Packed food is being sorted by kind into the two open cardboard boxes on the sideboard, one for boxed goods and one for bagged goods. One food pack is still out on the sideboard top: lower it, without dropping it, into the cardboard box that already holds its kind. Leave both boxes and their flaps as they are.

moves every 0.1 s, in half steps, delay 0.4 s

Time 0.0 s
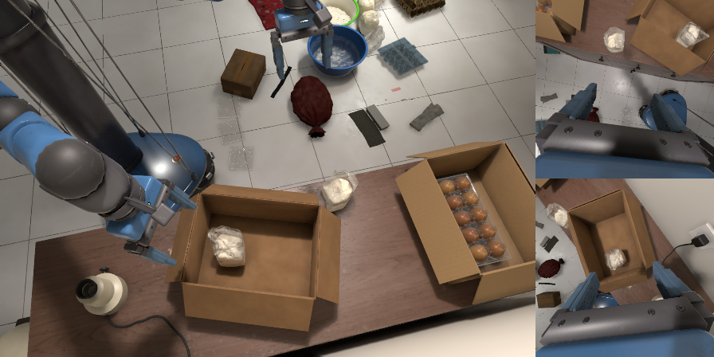C565 R458650293536593491475500403094e379631340 L517648385511595470403503475094e447626436

hold
R499484496498500498500 L505488493498500498500
R498460488495502495500 L517468481491500498500
R498434480492502491500 L528448466485498495500
R500414476492502489500 L538430454482498491500
R499402472490504488500 L543418447480500492500
R498398470490504488500 L545414445476500490500
R498396470490504488500 L545414447476498490500
R496396470488504488500 L545414447476498490500
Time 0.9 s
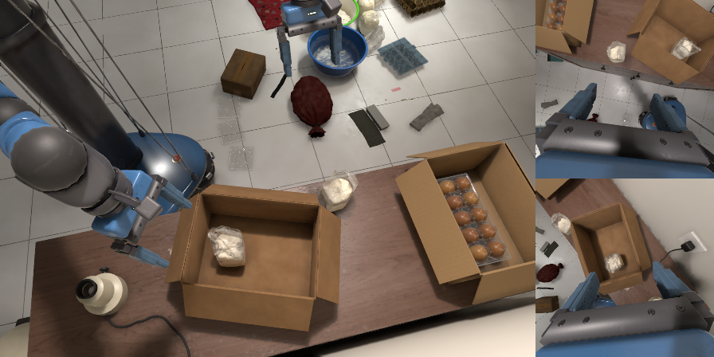C565 R458636289542590486474497404094e381628338 L523637378515591461404505474094e451620434

R496396470488504488500 L545416447478498490500
R498396470489504486500 L541420450478498490500
R499398472489504486500 L533432457482498491500
R497402472490504488500 L525450471487498494500
R498418476490502492500 L513472483491500498500
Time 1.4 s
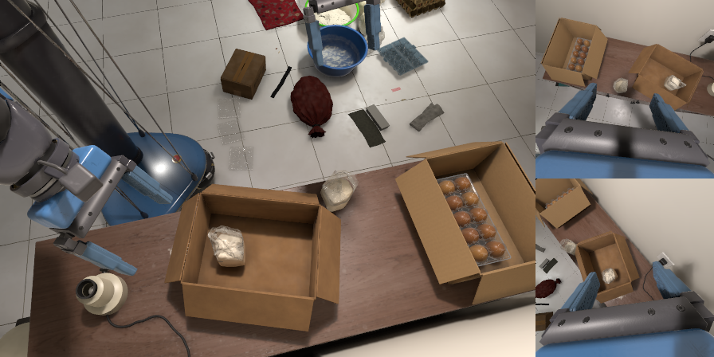C565 R458608281551582474469490405094e386619330 L536614363523579443404507472094e461606429

R499440484493502493500 L505490495
R499464492
hold
R500498500500500498500
hold
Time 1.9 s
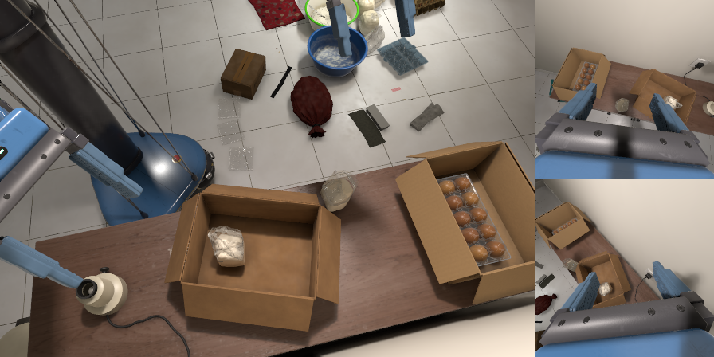C565 R457584274558574466465485407094e391608322 L542602356526571435405508470094e464598427

hold
R500502500
R500506500e500506500 L498506502e498508500
R500512502e502514500 L498514502e500516500
R498518502e502520500 L500520500e500522500
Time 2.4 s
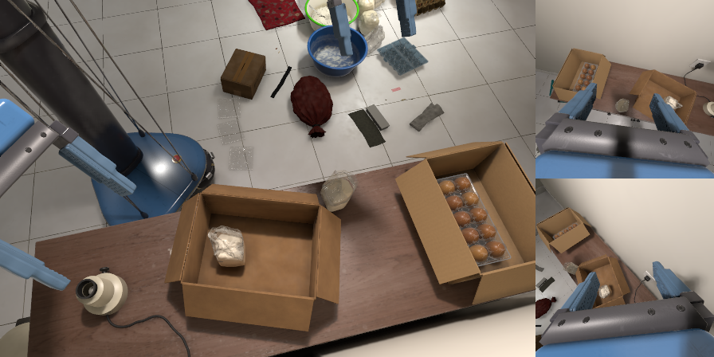C565 R457582273559573465465485408094e391607322 L542602356527571435405508470094e464598427

R500524500e500526500 L502522500e500526500
R500530500e500530500 L500530500e500532500
R500538500e500536500 L500536500e500538500
R500542500e500542500 L500542500e498544500
R498548500e498546502 L498546500e498548500
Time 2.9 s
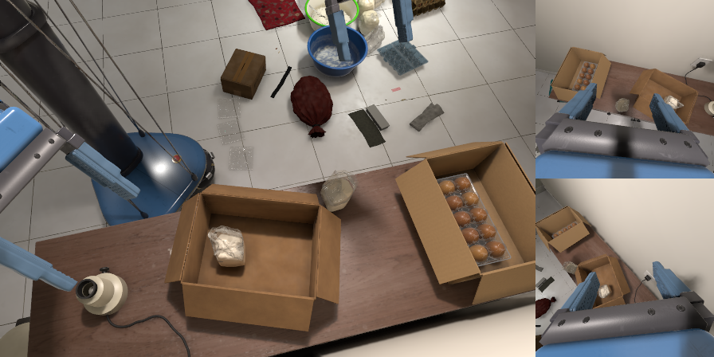C565 R457586274559573465465485408094e391612322 L542607356527571435405508470094e464603427

R498552500e496550503 L498552500e496550501
R500548500e498546502 L500548500e498548500
R500544500e500544502 L500544500e500544500
R498542500e500542502 L500542500e498544500
R498542502e500542502 L498542500e498544500
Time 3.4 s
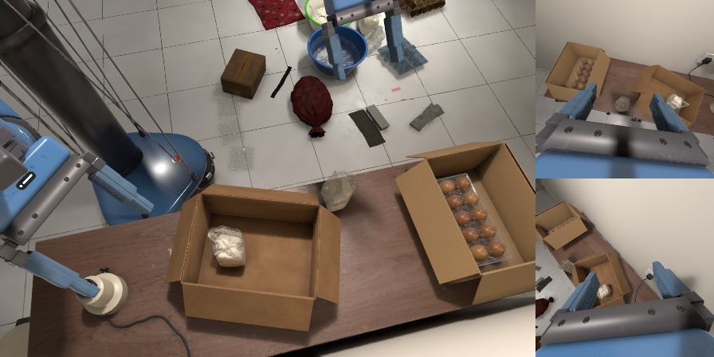C565 R457599274559573465465485408094e391624322 L542619356527571435405508470094e464615427

R498540502e500542502 L498540502e498542500
R500538500e500538500 L500538502e500540500
R500538500e500540500 L500540500e500540500
R500538500e502540500 L500538500e500542500
R498542500e500542500 L498540500e500544500
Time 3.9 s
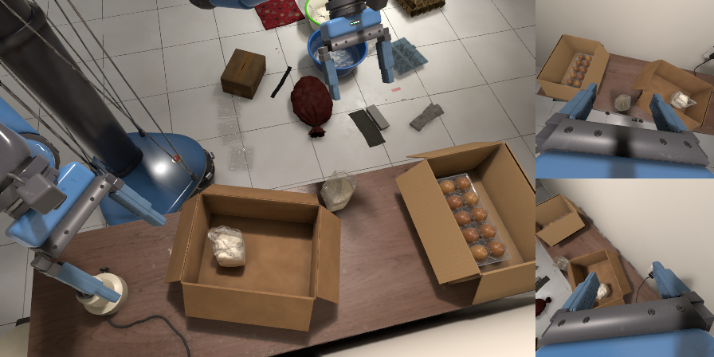C565 R457612274559573465465485408094e390636323 L542632356527571435405508470094e464627427

R498542500e500542500 L500542500e498544500
R500540500e500540500 L500540500e500542500
R500542500e500542502 L500540500e500542500
R500540502e500542500 L498540500e500544500
R498542500e500542500 L498542500e498546500
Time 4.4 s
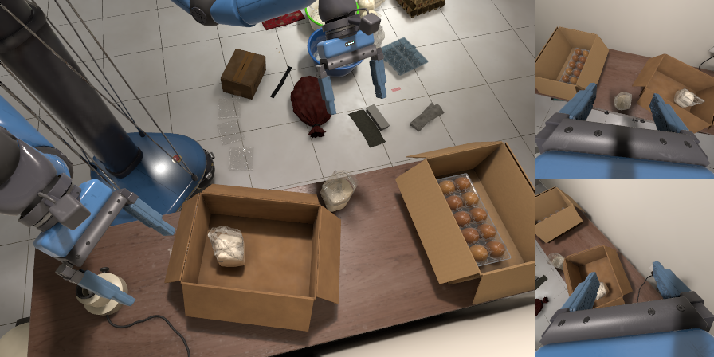C565 R457623274559573465465485408094e390648322 L542643356527571435405508470094e464639427

R498544500e500544502 L500544500e498544500
R500542500e500542502 L500542500e500542500
R500538500e502540500 L500538500e500542500
R500540500e500540500 L500540502e500544500
R498544500e500544502 L498544502e498544500
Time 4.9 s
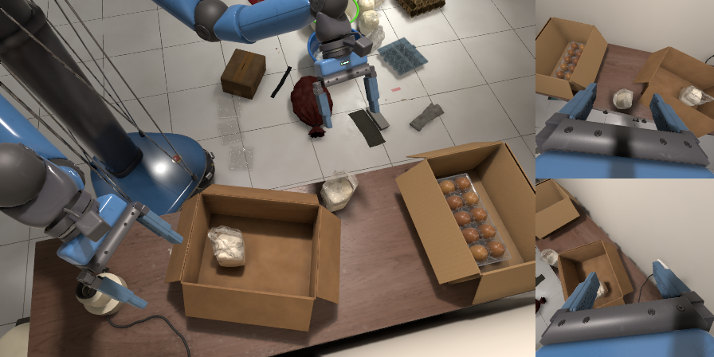C565 R457635274559573465465485408094e390660322 L542655356527571435405508470094e464651427

R498540502e500540502 L500540500e498542500
R500540500e500540500 L500540500e500542500
R500542500e500542500 L498540500e500544500
R500542500e500542500 L498542500e500544500
R498540500e500540500 L500540500e500542500
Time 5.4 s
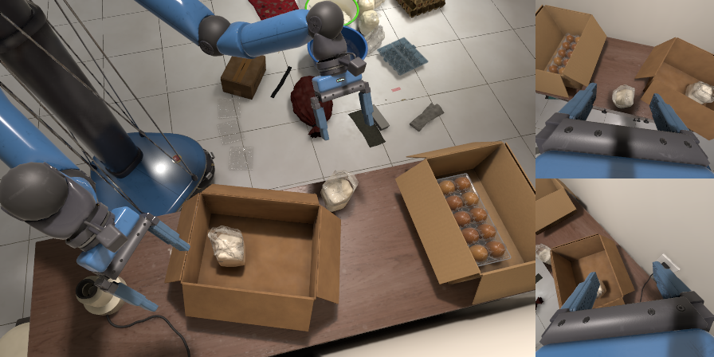C565 R457647274559573465465485408094e390671322 L542667356527571435405508470094e464662427

R498538500e500540500 L500540500e500542500
R500540500e500542500 L500540500e500542500
R500542502e500542502 L500542500e500544500
R500542502e500542502 L500542500e500544500
R500542500e500542500 L500542500e498544500
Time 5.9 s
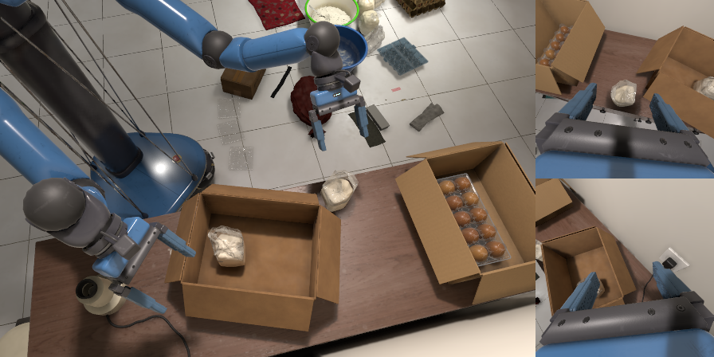C565 R457658273559573465465485408094e390683322 L542679356527571435405508470094e464674427

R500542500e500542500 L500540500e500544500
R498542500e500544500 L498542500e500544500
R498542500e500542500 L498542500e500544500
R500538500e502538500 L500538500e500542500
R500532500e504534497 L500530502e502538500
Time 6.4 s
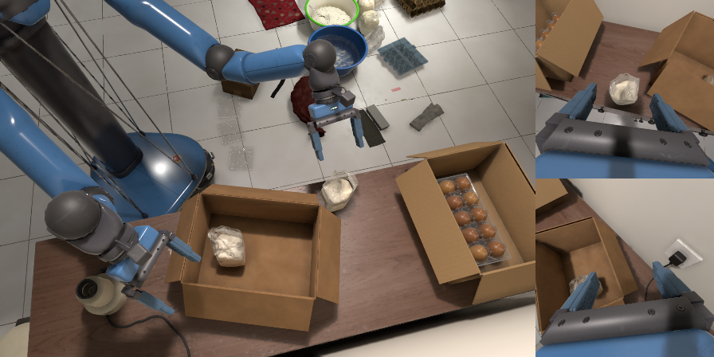C565 R458670274559573465465485408094e391695322 L542691356527571435405508470094e464686427

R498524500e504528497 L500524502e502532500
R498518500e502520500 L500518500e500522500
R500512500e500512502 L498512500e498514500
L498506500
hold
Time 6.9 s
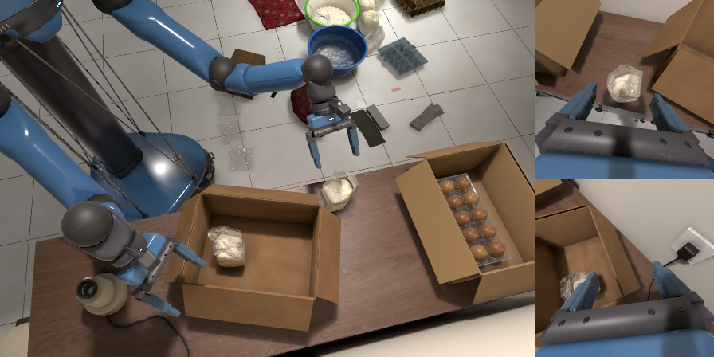C565 R457680274559573466465485408094e391705322 L542700356527571435405508470094e464697427

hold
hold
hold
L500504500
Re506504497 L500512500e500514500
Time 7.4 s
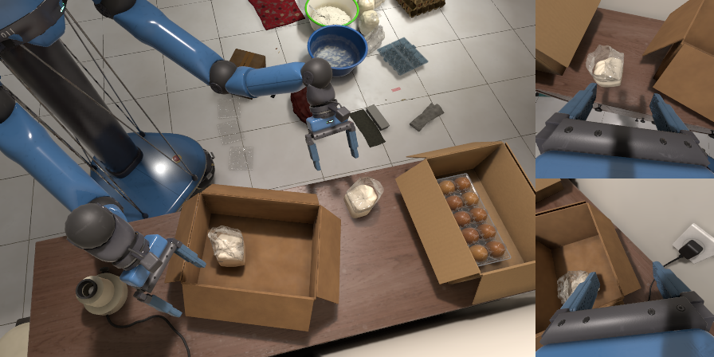C565 R457682273559573465465485408094e391707322 L542702356527571435405508470094e464698427

Re509506494 L500520500e500524500
R500498500e511506492 L500526500e500530500
Re511506492 L500528500e500532500
Re509506492 L500530500e498532500
R498500502e507506495 L500524500e498526500
Re506506497 L498518500e498520500
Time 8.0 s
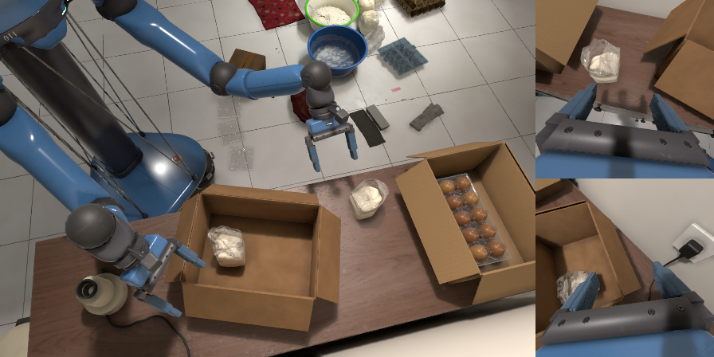C565 R457682273559573465465485408094e392708321 L542706356527571435405508470094e464703427

R500502500
L500502502
hold
hold
hold
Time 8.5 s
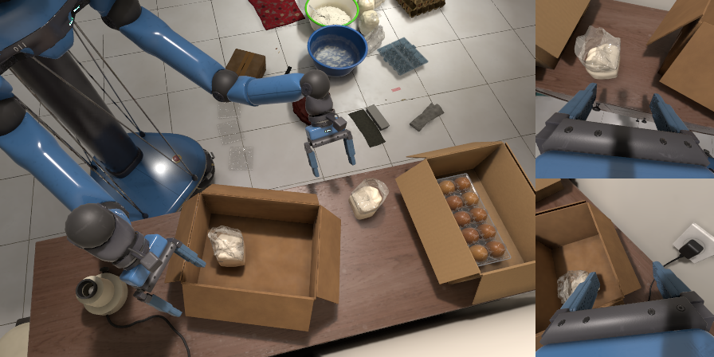C565 R457682274559573465465485408094e394709319 L542712356527571435405508470094e464709427

L511500492497494494500
L523502483492490491500
L531502480490488490500
L537500479490484488500
L536502477488484488500
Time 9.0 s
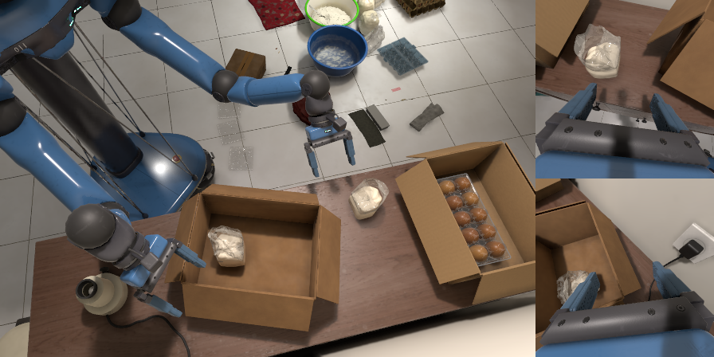C565 R458682274559573465465485408094e394710319 L543712355529570435406510468094e464709427

L536502477488484488500
L536502477488484488500
L536502477490484488500
L536508475490486490500
L533512471492490491500
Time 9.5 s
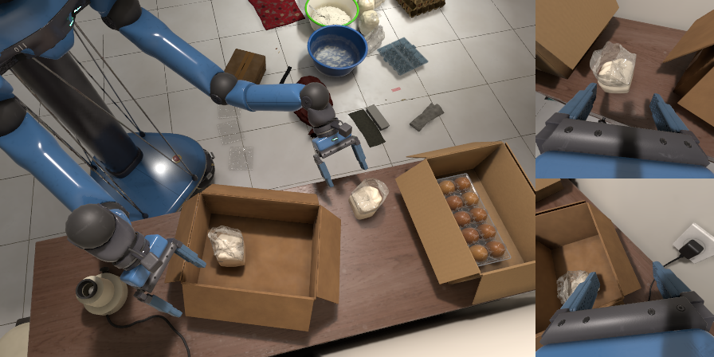C565 R457682274559573465465485408094e394710319 L553713349545559433412515455094e462709425

L528514474
L520516478
L517516481
L515514483
L515514483
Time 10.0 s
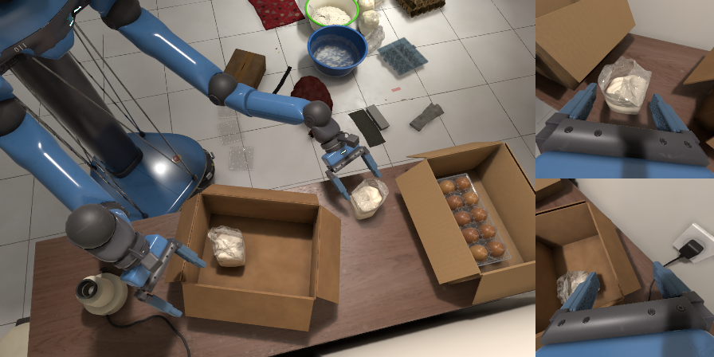C565 R458682273559573465465485408094e394710319 L563716342556550434419518445094e463704421

L512514486
L507508493
L502504498500498500500
hold
hold
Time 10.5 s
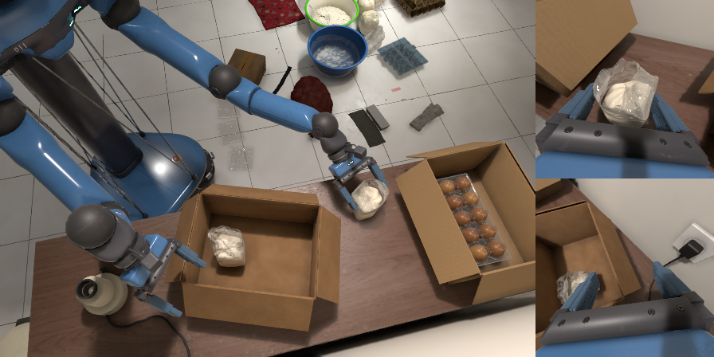C565 R457682274559573465465485408094e394710319 L567720337556550434419518445094e466691418

L502502500500500500460
L500502500500500500460
L500502500502500498460
hold
hold
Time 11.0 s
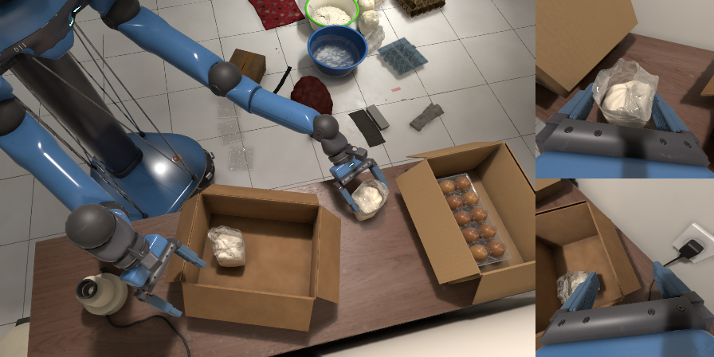C565 R457682274559573465465485408094e394710319 L567720337556550434419518444094e466690418

L502502500500498500490
L502500502500498500490
L500500502500500500490
L500500500500500500490
L502500500500500500490
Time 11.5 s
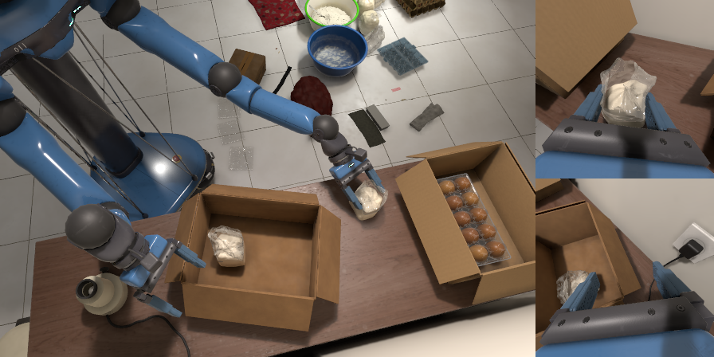C565 R457682273559573465465485408094e394710319 L567721337557550434419518444072e466691418

L500500500500500500490
L500500502500500500490
L500500500500500500490
hold
L500498500
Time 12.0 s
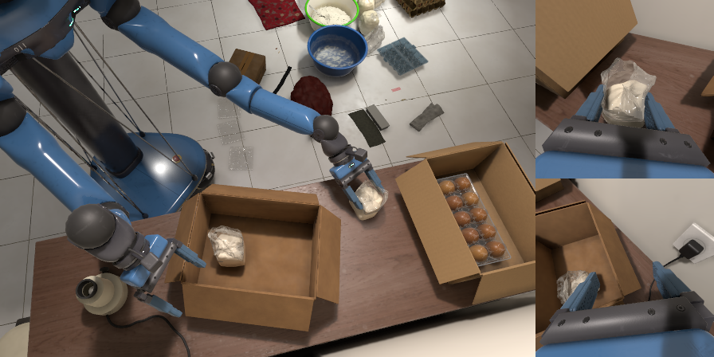C565 R457682273559573466465485408094e394710319 L567721337556550434419518444059e466691418

hold
L500494502
L498476502
L495454505
L489432506502502500500
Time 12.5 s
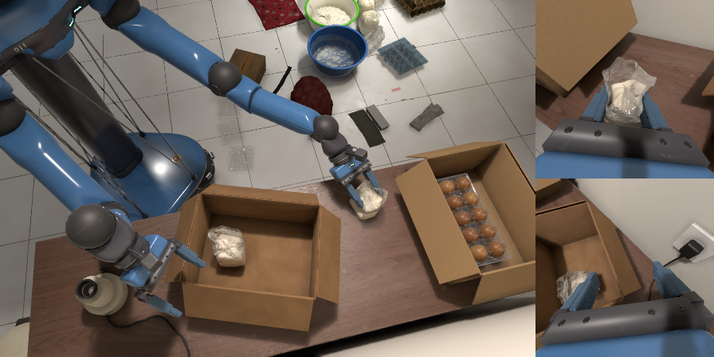C565 R458682273559573465465485408094e394710319 L567721337556550434419518444053e466690418

L485416509504502501500
L485402509504504501500
L481400510506506501500
L477400506507506503500
L469402498507506503500
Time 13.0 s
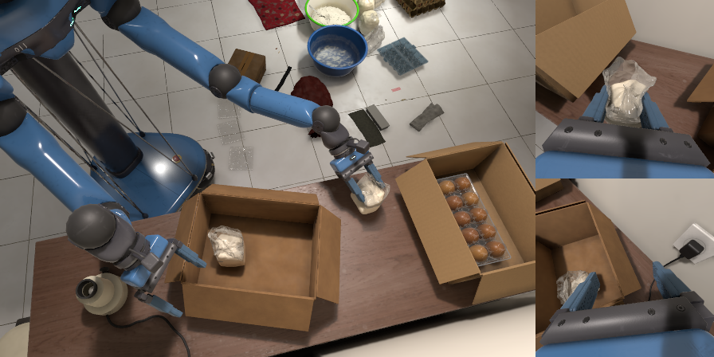C565 R458682273559573466465485408094e394710319 L566707338556551435418519445053e466692418

L455416478509508502500
L439434458509508502500
L430460442506506501500
L426482432506506499500
L426494428506506499500
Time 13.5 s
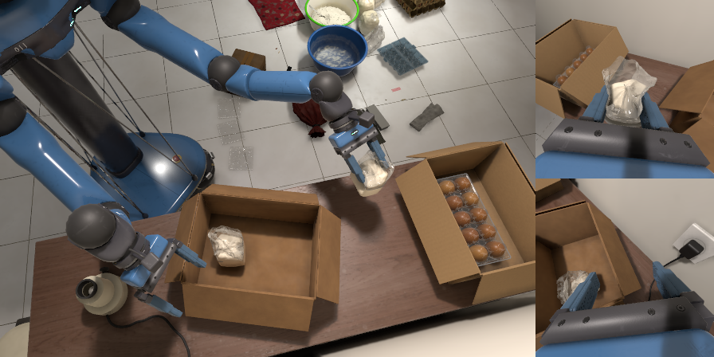C565 R458682274559573465465485408094e394710319 L558682338550557435415520452053e467681415

L426496428504506499500
L426498428504506499500
L426498428504504499500
L425498427504504499500
L426500428504506501500
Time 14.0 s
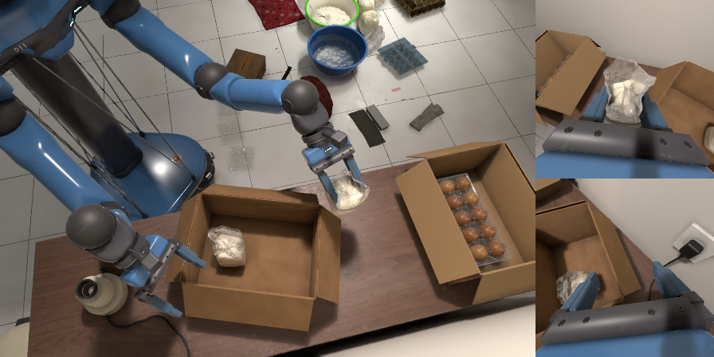C565 R458682273559573465465485408094e394710319 L538676319547561436412523458052e458679404

L430500432504506501500
L435498437504504499500
L448498453502504500500
L466496470
L483496487
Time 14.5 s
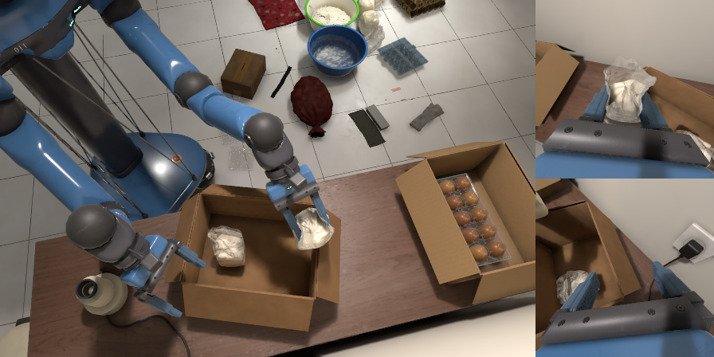C565 R458682273559573465465485408094e394710319 L518677299543564436410524463053e447673393

L495498497
hold
hold
hold
hold
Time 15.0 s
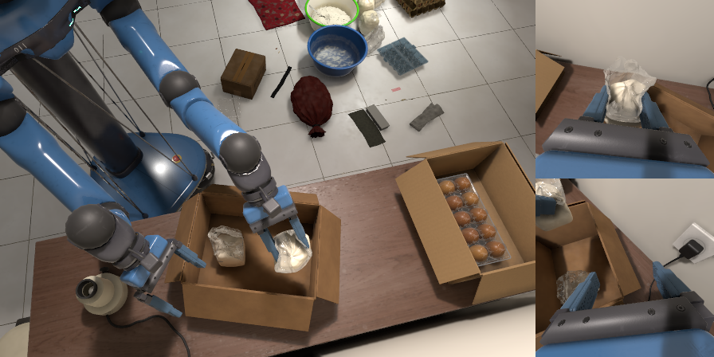C565 R458682273559573465465485408094e394710319 L510677291542564436410525465052e443668390

hold
L498496502
hold
hold
hold
hold
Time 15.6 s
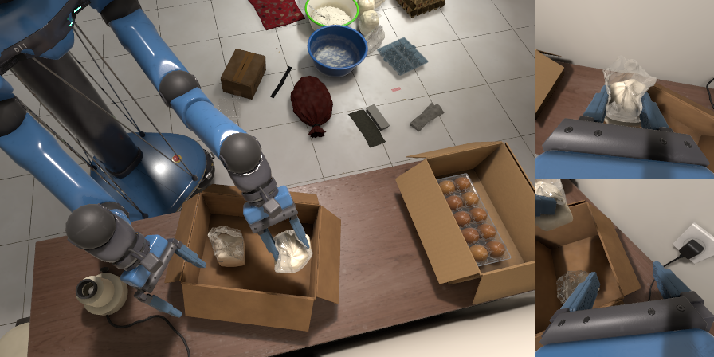C565 R458682273559573466465485408094e394710319 L510677291542564436410525465052e443668390

hold
hold
hold
hold
hold
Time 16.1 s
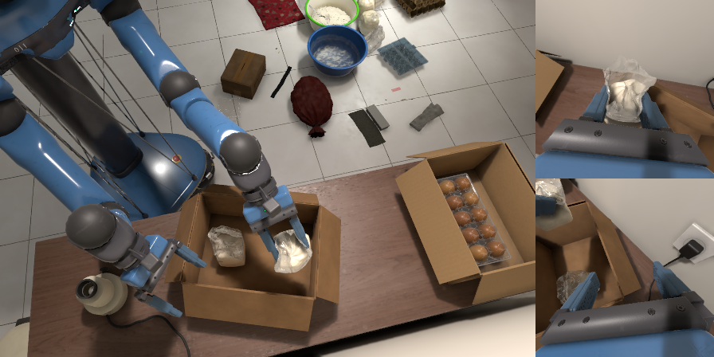C565 R458682273559573466465485408094e394710319 L510677291542564436410525465052e443668390

hold
L500518500502500500500
L498544500504500501500
L498568502507500503500
L500582502507500505500
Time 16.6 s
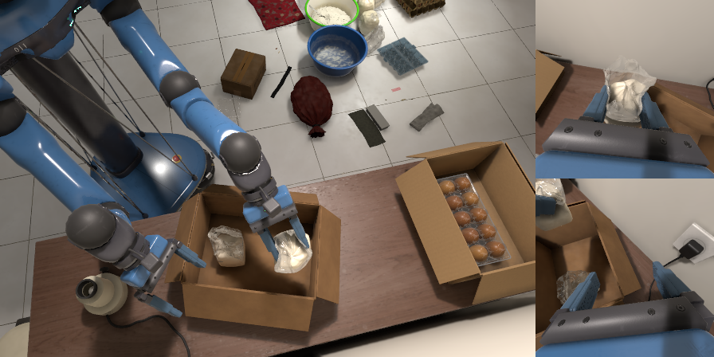C565 R458682273559573466465485408094e394710319 L510677291542564436410525465052e443668390

L498588502507500505500
L499584504507500503500
L498574502504500501500
L498568502502500502500
L498560502
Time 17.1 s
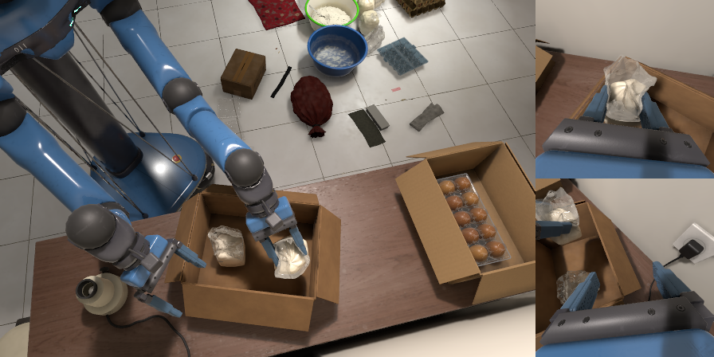C565 R458682273559573466465485408094e394710319 L510696291540569440409524467052e442677390

L500552502500500502500
L500536500
L500524500
L498518502
L498516502500500500540
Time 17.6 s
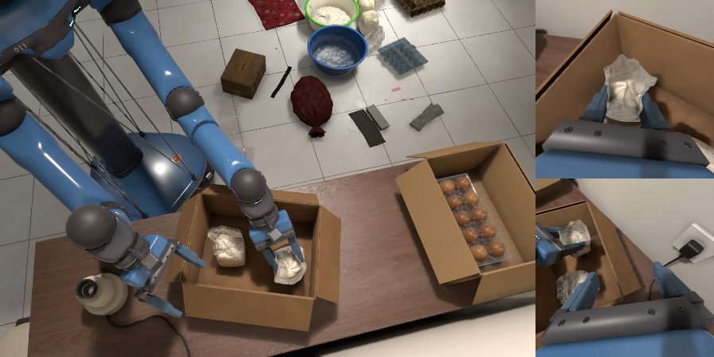C565 R458682273559573466465485408094e394710319 L510715292539572442408523467052e442685391

L500510500502500500540
L500506500502500500540
L498504500502500500540
L498508500502500502524
L500504498500500500500
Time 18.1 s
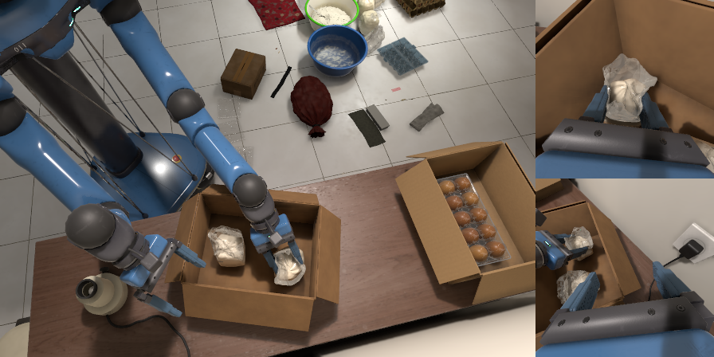C565 R457682274559573465465485408094e394710319 L510719292539571442408523467052e442686391

hold
hold
hold
hold
hold
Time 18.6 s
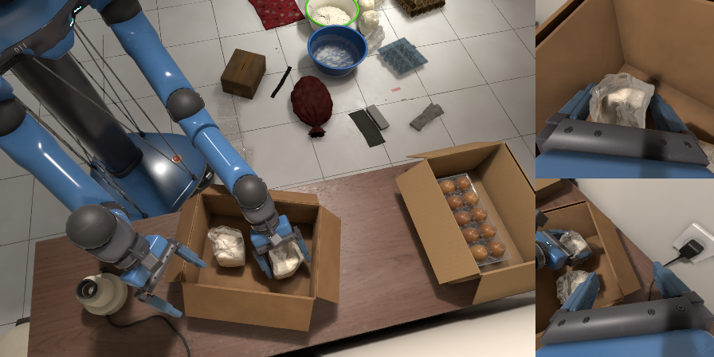C565 R458682273559573465465485408094e394710319 L510720292539572442408523467094e442687391

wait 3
L498478502
L498458502
L497444505
L497436505
L495430507498500500500
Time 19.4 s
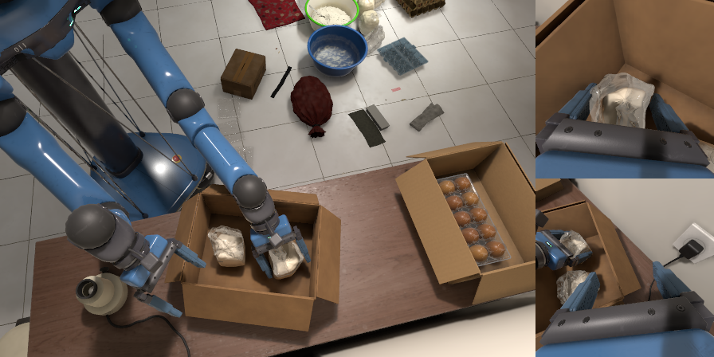C565 R458682273559573465465485408094e394710319 L510719292539572442408523467094e442687391

L492422512
L491416516496498501500
L489410518494498501500
L487414519494498501500
L487420519496498501500
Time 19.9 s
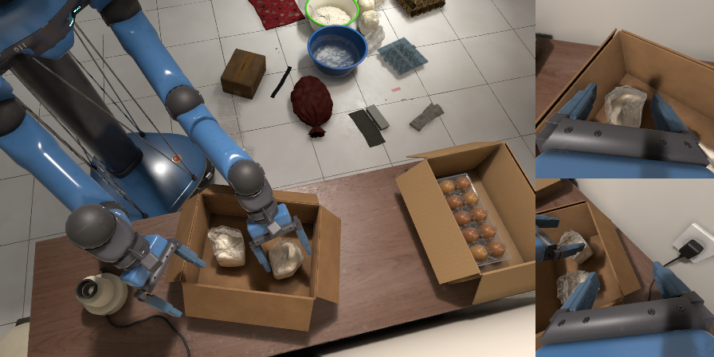C565 R457682273559573466465485408094e394710319 L508700293539571441408523467094e442683391

L490438514496500503500
L494458509
L497480505
hold
L500500500500498500500
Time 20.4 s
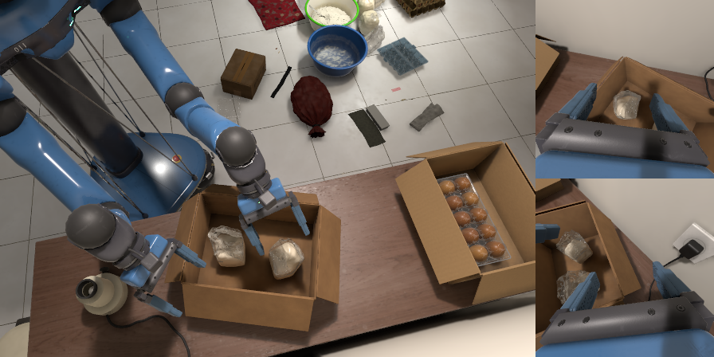C565 R457682274559573466465485408094e394710319 L505678298539569439409520465094e443679391

hold
hold
hold
hold
hold
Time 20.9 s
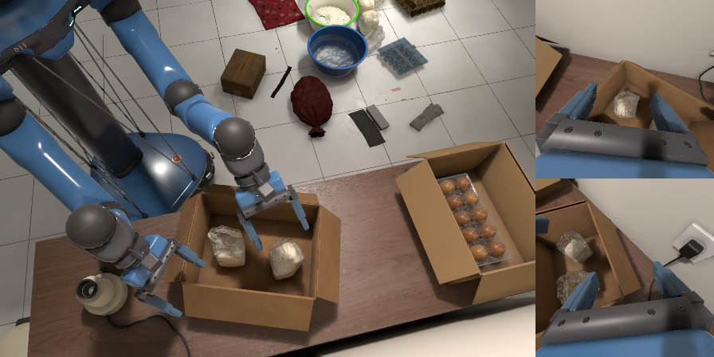C565 R457682273559573465465485408094e394710319 L505676299539568439409520464094e443678390

hold
hold
hold
hold
hold
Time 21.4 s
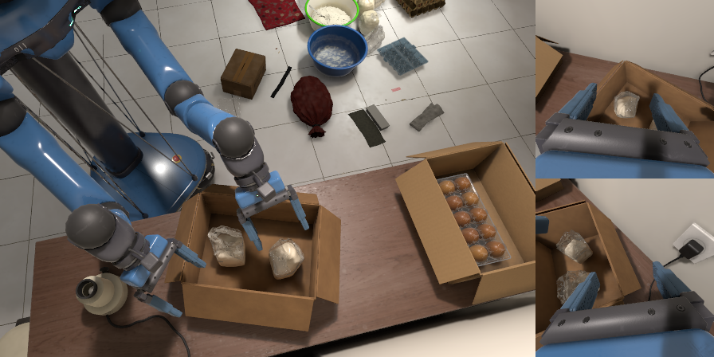C565 R457682273559573465465485408094e394710319 L505676299539568439409520464094e443678390

hold
hold
hold
hold
hold
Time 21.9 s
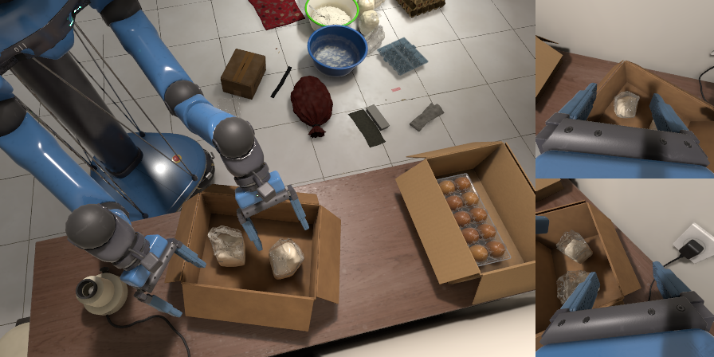C565 R457682273559573465465485408094e394710319 L505676299539568439409520464094e443678390

done
